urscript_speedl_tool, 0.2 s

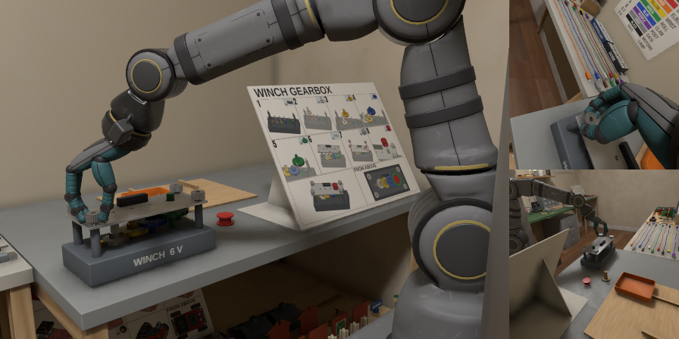R -223 190 613, 1 100 -1, -95 2 31, 15, tips 13 26 104, 21 54 105, 6 54 106. Base. Camera 290, 0 20 98, 100 1 0

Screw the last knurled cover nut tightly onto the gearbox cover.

speedl(in_tool([-0.002, 0.005, 0.001, 0.01, 0.00, 1.67]), a=5)
rq_move(255)
set_thumb([0.000, 0.000, 0.000])
set_index([0.000, 0.000, 0.000])
set_middle([0.000, 0.000, 0.000])
set_base([0.000, 0.000, 0.00])
